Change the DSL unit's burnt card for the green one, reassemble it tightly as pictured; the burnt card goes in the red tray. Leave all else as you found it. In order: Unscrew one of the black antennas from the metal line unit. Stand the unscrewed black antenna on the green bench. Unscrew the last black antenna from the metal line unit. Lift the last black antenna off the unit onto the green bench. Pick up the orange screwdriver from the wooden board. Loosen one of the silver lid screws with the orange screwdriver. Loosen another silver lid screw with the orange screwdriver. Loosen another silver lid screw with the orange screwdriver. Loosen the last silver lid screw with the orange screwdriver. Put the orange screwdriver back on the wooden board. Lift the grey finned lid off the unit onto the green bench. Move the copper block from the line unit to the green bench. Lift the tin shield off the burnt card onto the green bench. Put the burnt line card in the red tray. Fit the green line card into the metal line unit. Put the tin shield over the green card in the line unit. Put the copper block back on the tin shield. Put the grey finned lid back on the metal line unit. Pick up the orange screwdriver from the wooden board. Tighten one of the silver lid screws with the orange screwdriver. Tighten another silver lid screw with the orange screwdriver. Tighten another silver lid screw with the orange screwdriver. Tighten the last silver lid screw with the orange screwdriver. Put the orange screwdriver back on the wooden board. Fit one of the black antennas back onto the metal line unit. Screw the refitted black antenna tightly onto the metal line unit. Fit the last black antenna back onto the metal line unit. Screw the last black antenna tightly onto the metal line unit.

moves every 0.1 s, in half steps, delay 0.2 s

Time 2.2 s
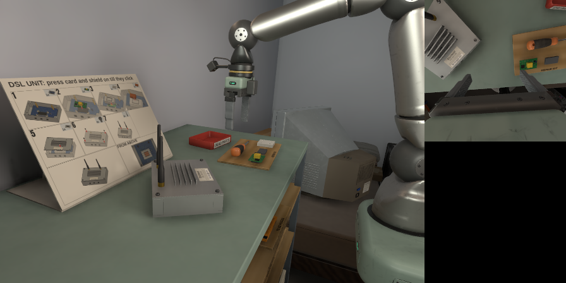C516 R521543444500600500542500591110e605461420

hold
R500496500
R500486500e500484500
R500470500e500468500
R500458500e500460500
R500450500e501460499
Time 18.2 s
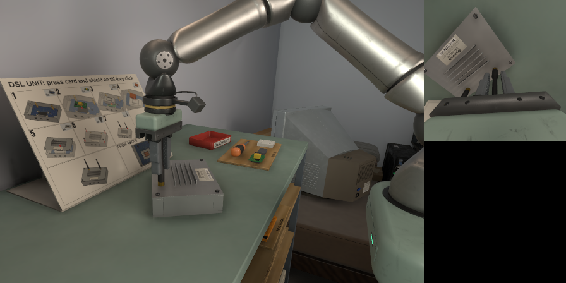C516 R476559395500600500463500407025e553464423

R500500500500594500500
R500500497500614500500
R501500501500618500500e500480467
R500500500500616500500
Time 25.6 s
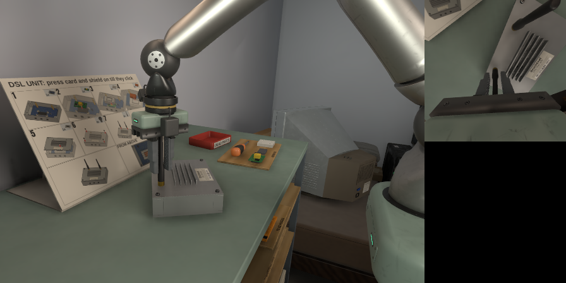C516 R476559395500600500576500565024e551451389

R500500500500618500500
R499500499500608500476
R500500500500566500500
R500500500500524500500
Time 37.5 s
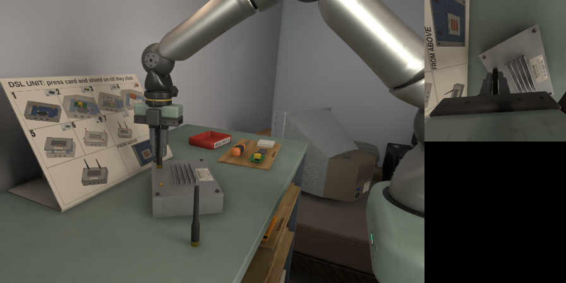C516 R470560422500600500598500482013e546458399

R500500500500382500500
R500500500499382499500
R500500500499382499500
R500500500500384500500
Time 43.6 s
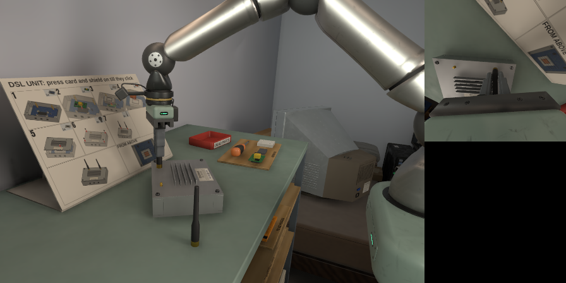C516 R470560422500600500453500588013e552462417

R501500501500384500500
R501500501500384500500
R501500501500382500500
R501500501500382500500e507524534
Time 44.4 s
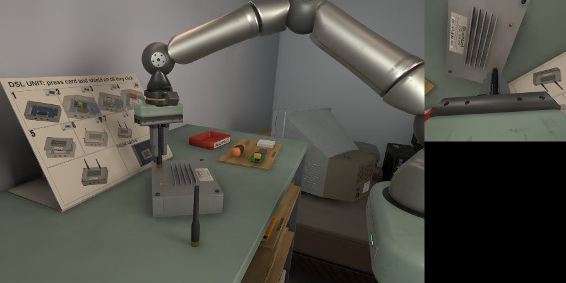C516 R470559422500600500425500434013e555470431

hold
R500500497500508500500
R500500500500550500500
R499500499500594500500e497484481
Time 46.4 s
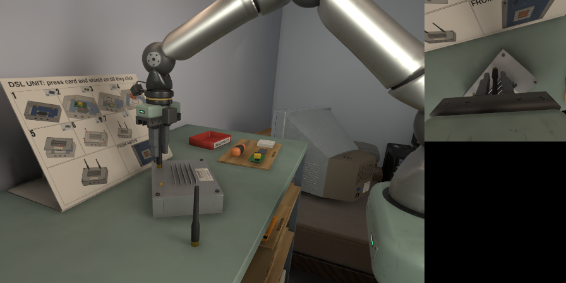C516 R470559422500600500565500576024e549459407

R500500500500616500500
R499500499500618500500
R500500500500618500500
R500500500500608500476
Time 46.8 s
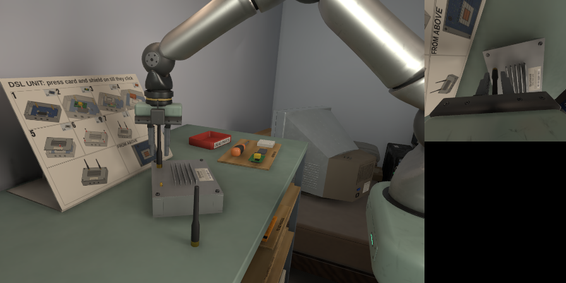C516 R470560422500600500600500497024e547458401

R500500500500566500500
R500500500500522500500
hold
hold
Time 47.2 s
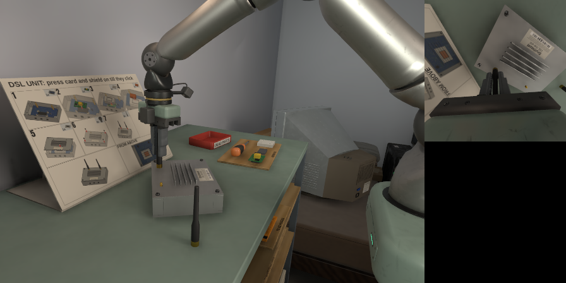C516 R470559422500600500572500431014e545458395

hold
R500500500500450500500
R500500500500400500500
R500500500500384500500
R500500500500384500500
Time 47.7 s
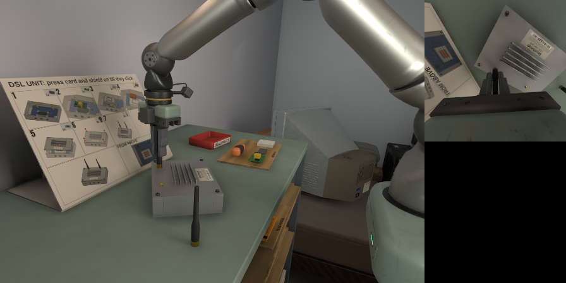C516 R470559422500600500581500441014e545458396

R500500500500382500500
R500500500500382500500e513502540
R500500500500384500500
R501500501499384499500
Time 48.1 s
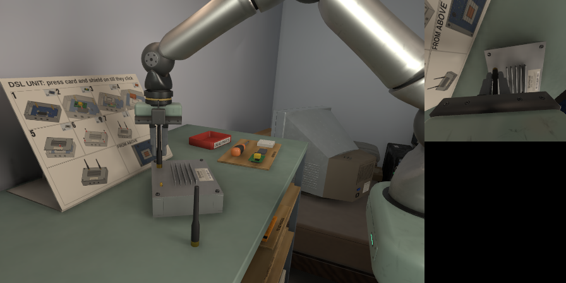C516 R470559422500600500599500515014e547458402

R501500501499382499500
R501500501500382500500
R501500501500384500500
R501500501499384499500
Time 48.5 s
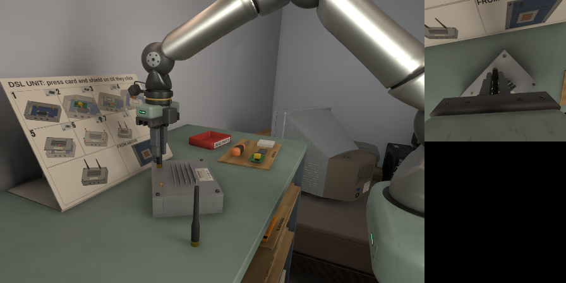C516 R470559422500600500539500592014e550459410

R501500501500382500500
R501500501500382500500e511516539
R501500501500384500500
R501500501500384500500
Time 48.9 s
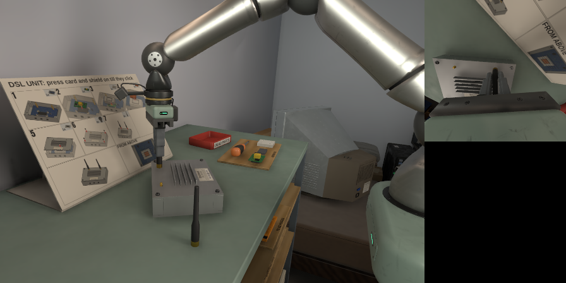C516 R470559422500600500453500588014e552462417

R501500501500382500500
R501500501500382500500
R501500501500382500500
R501500501500384500500e507526534
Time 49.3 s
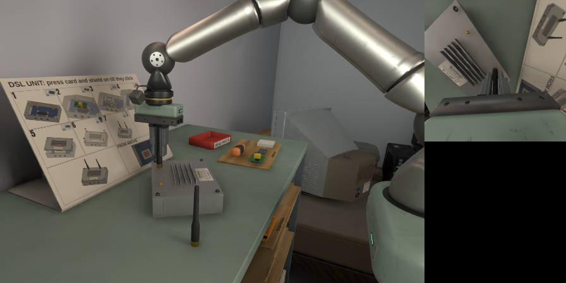C516 R470559422500600500402500518014e554465425

R501500501500384500500
R501500501500390500511
R501500501500432500500
R500500500500478500500
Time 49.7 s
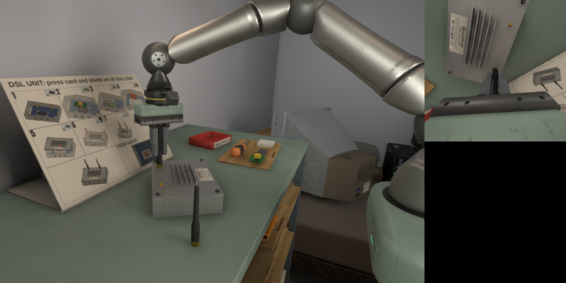C516 R470559422500600500424500435014e555471432

R499500499500496500500
R499500499500508500500
R500500500500550500500
R500500497500594500500
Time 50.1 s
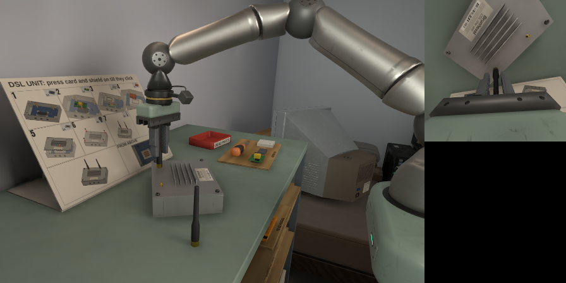C516 R470559422500600500448500415025e555472434

R500500497500614500500e495480474
R500500500500618500500
R500500503500618500500
R500500500500618500500
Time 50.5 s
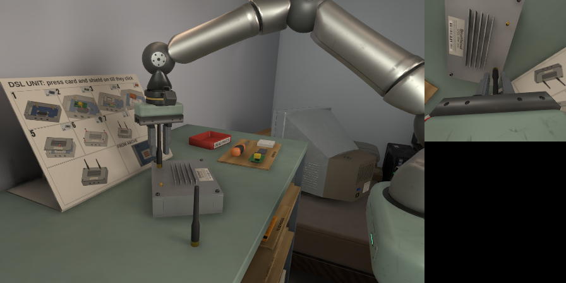C516 R470559422500600500409500459025e555469429

R500500500500618500500
R500500500500618500500
R500500500500616500500
R500498500500616500500e491488473
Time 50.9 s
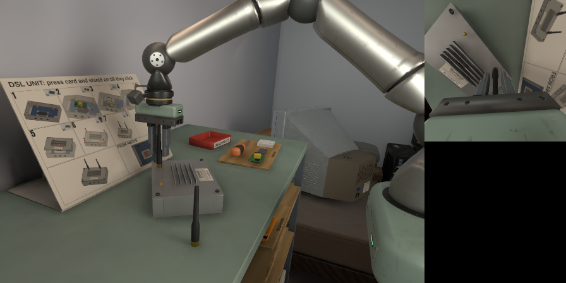C516 R470559422500600500407500536025e553464422

R500500500500618500500
R500500500500618500500
R500500497500616500500
R500500500500616500500
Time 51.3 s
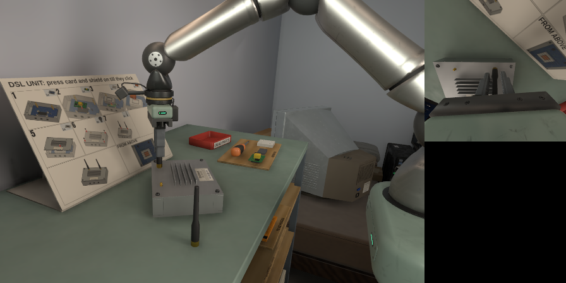C516 R470559422500600500481500598025e551461415

R500500500500618500500
R500500500500618500500
R500500500500616500500
R500500500500616500500e493496474
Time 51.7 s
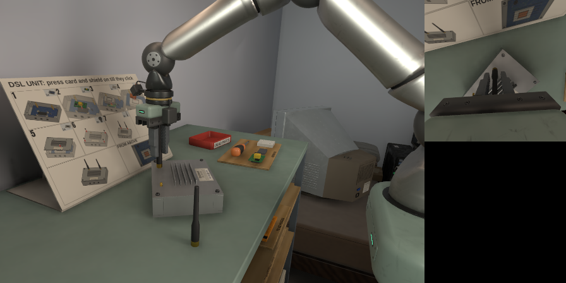C516 R470559422500600500565500576025e549459407

R500500500500618500500
R500500500500618500500
R499498499500616500500
R500498500501608501475
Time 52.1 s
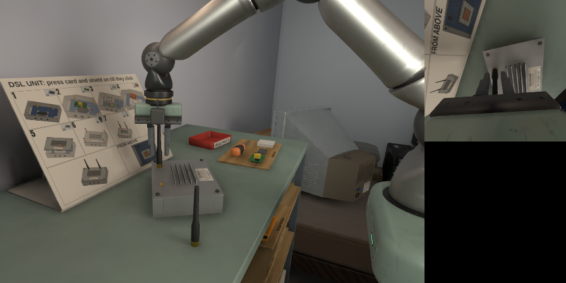C516 R470559422500600500600500508025e547458401

R500500500501568501500
R500500500500524500500
hold
hold
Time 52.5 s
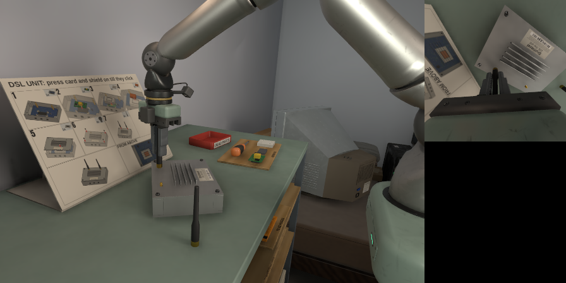C516 R470559422500600500572500431014e545458394

hold
R500500500500450500500
R500500500500400500500
R500500500500384500500
R500500500500382500500
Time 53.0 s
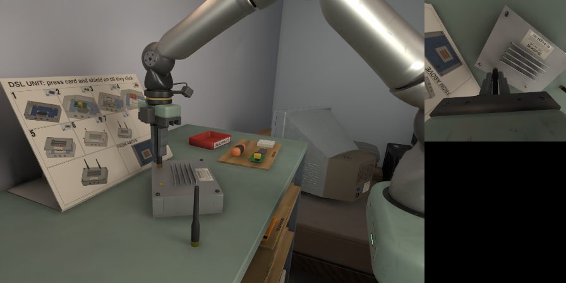C516 R470559422500600500574500433014e545458395

R500500500500382500500e513504540
R500500500500382500500
R501500499499384499500
R501500499499384499500
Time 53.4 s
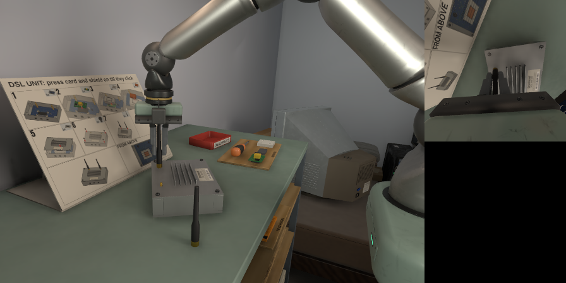C516 R470559422500600500596500526014e548458403

R501500499500382500500
R503500500500382500500
R503500500499384499500
R503500500501384499500
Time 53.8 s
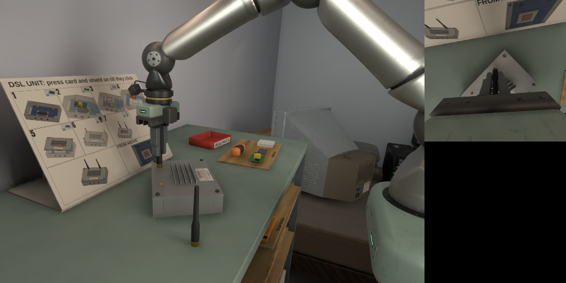C516 R470559422499600500539500592014e550459410

R501500501501382499500e508514539
R501500501500382500500
R501500501500382500500
R501500501501384499500
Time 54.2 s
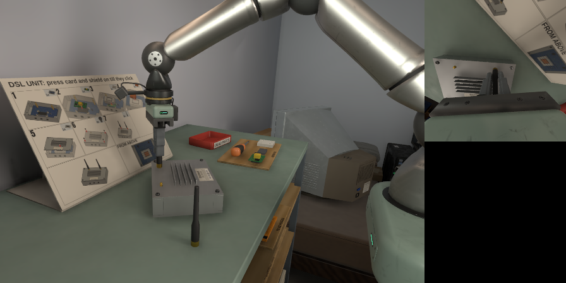C516 R470559422500600500463500593014e552462417

R501500501500384500500
R501500501500382500500
R501500501500382500500
R501502501500384500500e507528534
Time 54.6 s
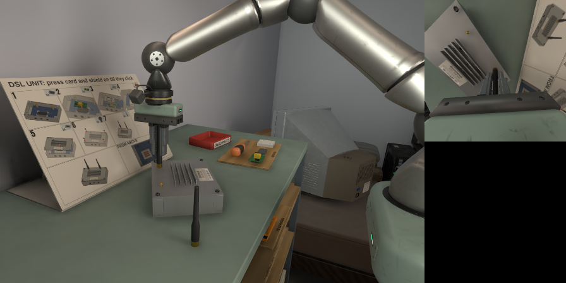C516 R470559422500600500402500518014e554465425

R501502501500384500500
R499500501500390500500
R499498501500432500500
R500496500500478500500
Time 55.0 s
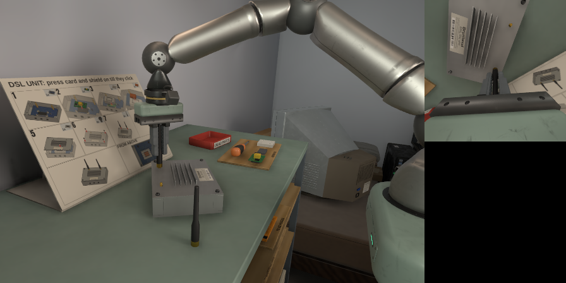C516 R470559422500600500424500435014e555471432

R500496500
hold
hold
R500496500
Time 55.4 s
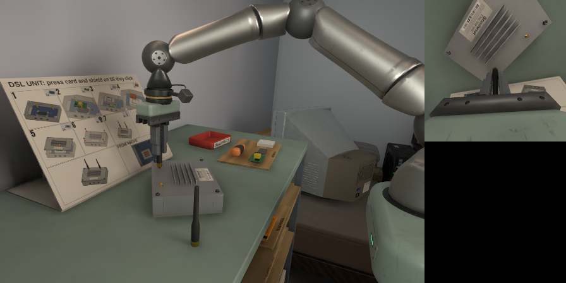C516 R470558422500600499447500415014e556472434

R500488500
R499474496500510500500
R493464487500524500500
R486478467500550500500
R477500448501574499500
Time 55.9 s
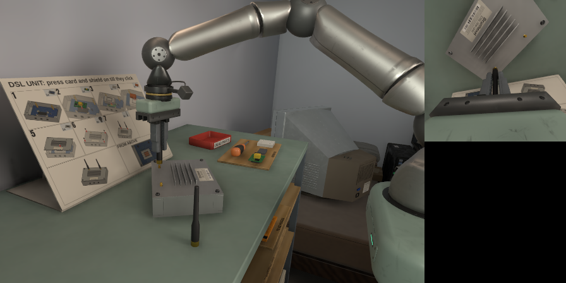C516 R470556422500600500445500417014e556471433

R471516437501588499500e464496455
R470524432500594500500e461502455
R470528432500596500500e461504449
R470528432501592501500e462506448
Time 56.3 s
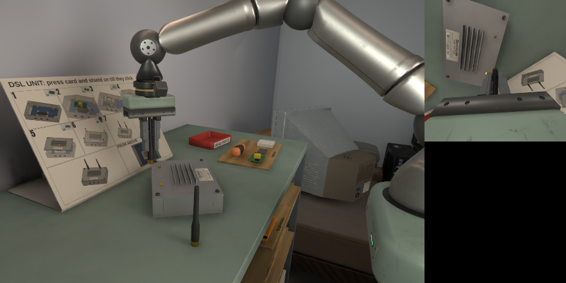C516 R466553414500600500415500447014e551468424

R475536444501578501500e466510455
R482546460500558500500
R490552477500532500500
R498550491499512501500
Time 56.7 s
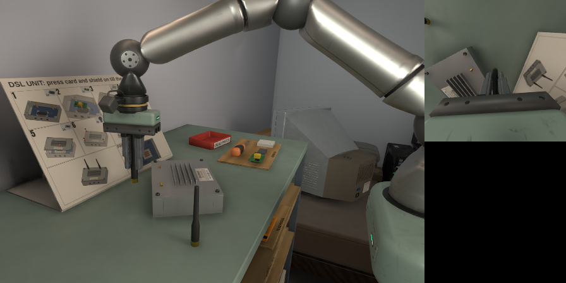C516 R460560399500600500401500514014e542470413

R501534499
R501514501500500500500
R500502500
hold
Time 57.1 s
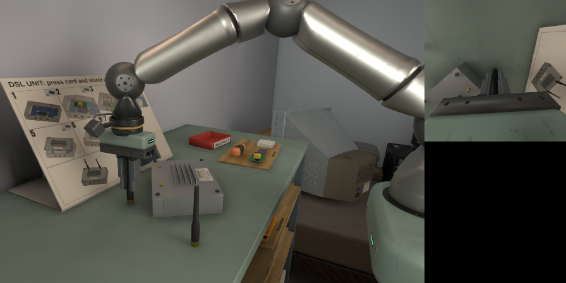C516 R458571394500600500406500535014e539474411

hold
R500502500500500500521
hold
hold
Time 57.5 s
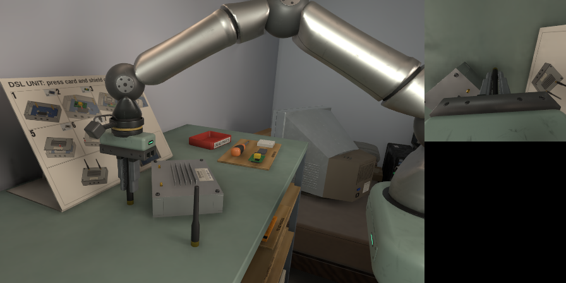C516 R458571394500600500406500534014e538474411

hold
R500482500
R500454500
R500420500
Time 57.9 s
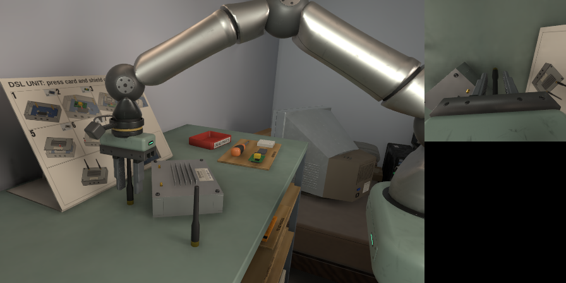C516 R458571394500600500406500534035e538474411

R500394503
R516402520506500497525
R540438550516500494500
R563478578526500490500
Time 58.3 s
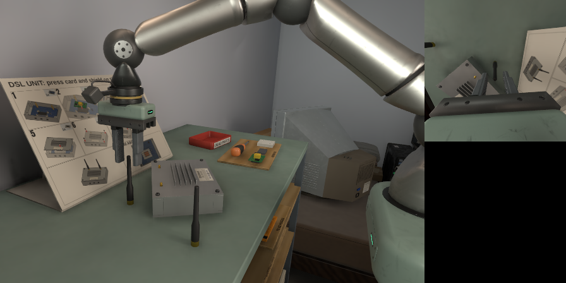C516 R458552395500600501406500534035e543467410

R577502598534500487500e535466503
R586514608540502485500
R586518611542502483500
R586516608542500483500
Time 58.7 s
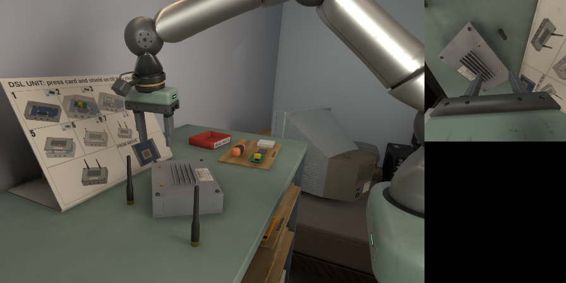C516 R473548413508597522406499535060e551458410

R586516608542500483500
R586514608542500483500
R585514607542500483500e504496502
R586514605543500482500e498502507
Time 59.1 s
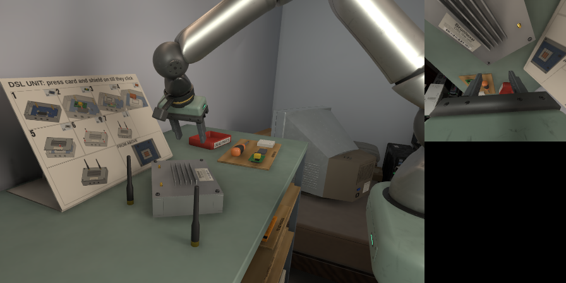C516 R492552438519584550406500535060e556453408

R585512607543500482500e493508507
R581512602542500483500e490514509
R578512597540500485500e484520515
R567510582534500487500
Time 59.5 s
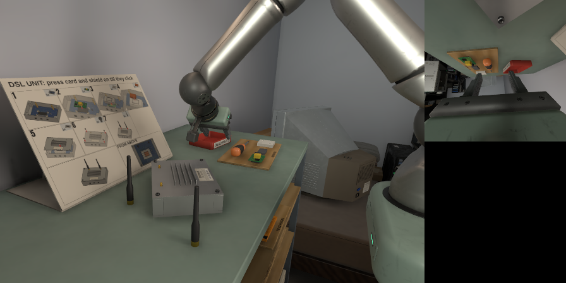C516 R508554458527565571406501535060e557453409

R551508562524498491500
R531506539513498496500
R516504520504500499500
R507502507
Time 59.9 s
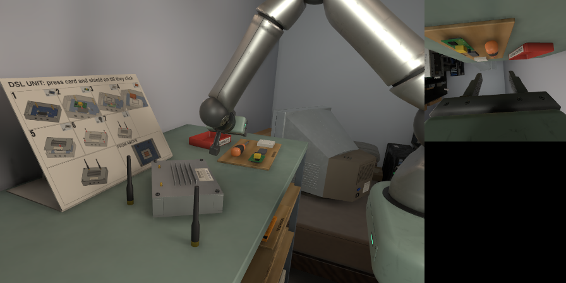C516 R524556477532542585406500535060e554457412

hold
hold
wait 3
R502522509
R506544519500502500500
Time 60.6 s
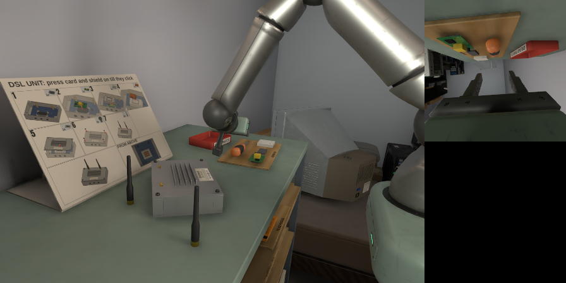C516 R525556479532541586406500535060e554457413

R507558526
R509564527
R509558522
R505546514
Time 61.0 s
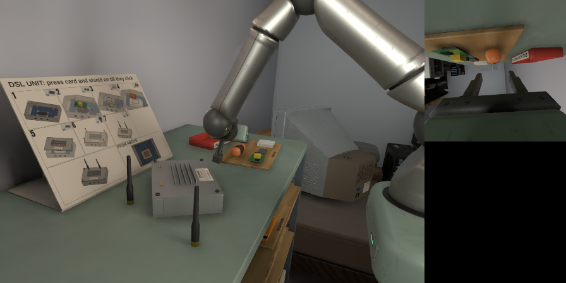C516 R526565482533541585407500536060e550463416

R503526506
R500514503
hold
hold
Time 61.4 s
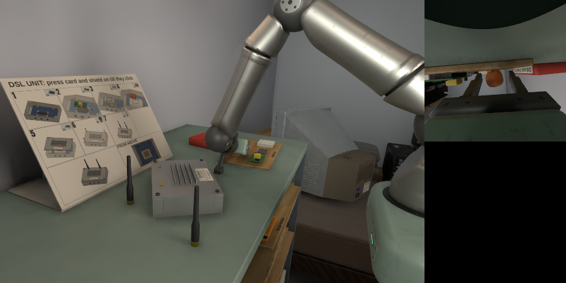C516 R527575486533541585407500536060e546470420

R501500499500500500460
R501500499500500500460
R500500500500500500460
R500498500500500500490
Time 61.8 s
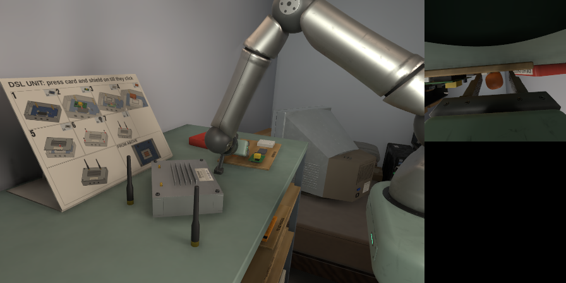C516 R527575486533541585407500536048e546471420

R500500500500500500490e504502507
R500500500500500500490
hold
hold
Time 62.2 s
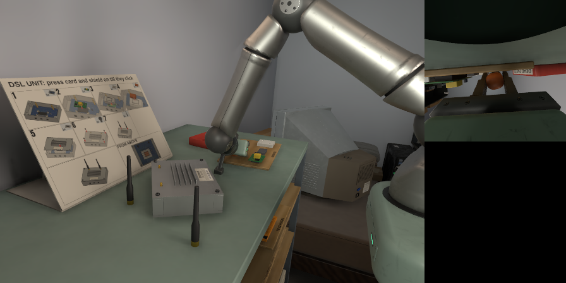C516 R527575486533541585407500536032e546470421

hold
hold
R500470500
R499436501499502501500
R496406501487504507500
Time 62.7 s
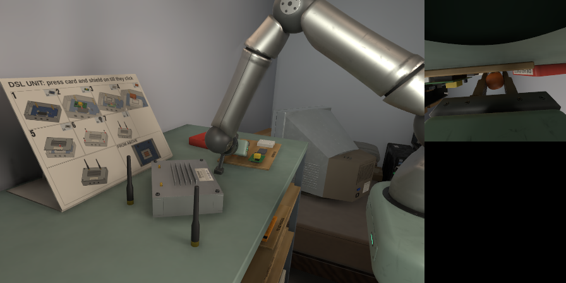C516 R527575486533541585407500536032e546470421

R490392504474508510500
R470390512467524517500
R447402519465540518500e535488520
R435422524468552521500
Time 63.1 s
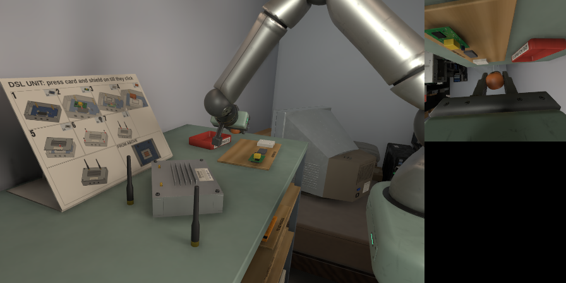C516 R526554486534554577409500541032e558456417

R440438526472556523500
R442448526475556526500
R454456526479558527500
R462458527482560530500
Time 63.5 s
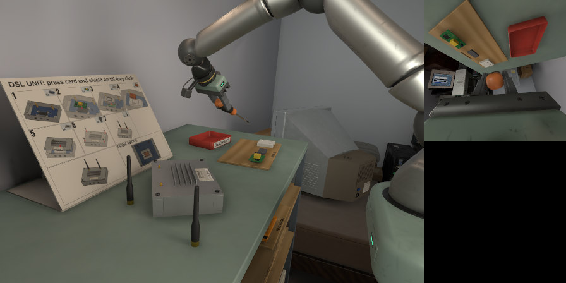C516 R514538491546574549428500569032e560459423

R471458524484566536500
R485454522488574543500
R504456516495578548500
R518458505499580550500
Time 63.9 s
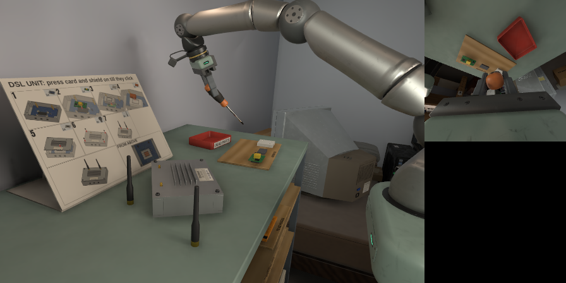C516 R504527496538592510474500597032e554475434

R526462487507576546500
R530472470513570540500
R532478455518566538500e605380425
R532480440523568536500e592390399
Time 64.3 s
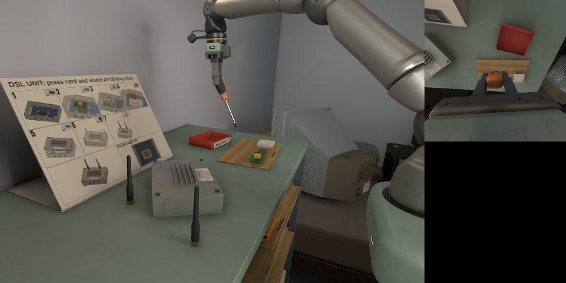C516 R508519496505600499532499595032e569463436

R527484426524570532500e569404377
R512490418525572524500e537432381
R498496418521576514500
R483498420512580508500
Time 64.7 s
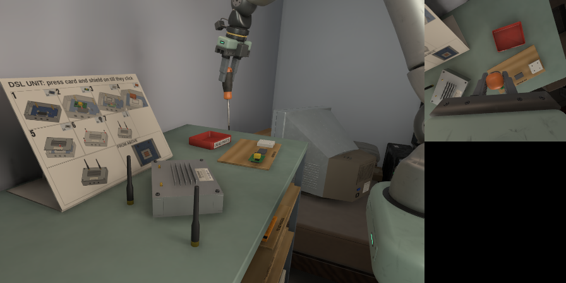C516 R514515482483596520576500565032e588439415

R473498427506584503500
R467500429500588500500
R463502428500592500500
R462500423500594500500
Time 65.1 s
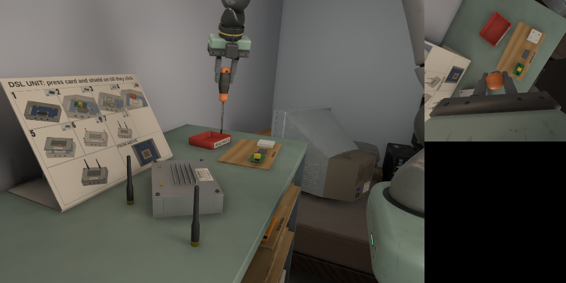C516 R510515465497593535600500509032e587434399

R461500422500596500500
R463512428500588500500
R470532438500574500500
R479542454500552500500
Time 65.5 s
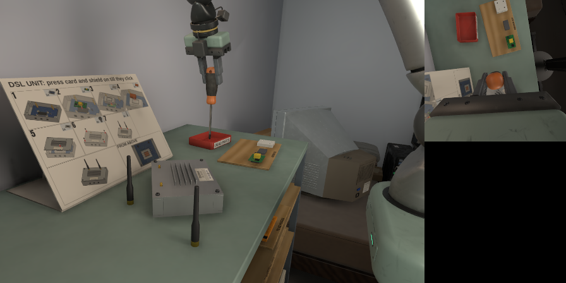C516 R503515450518593531586500449032e573439397

R490534477500524500500
R497518494
hold
hold
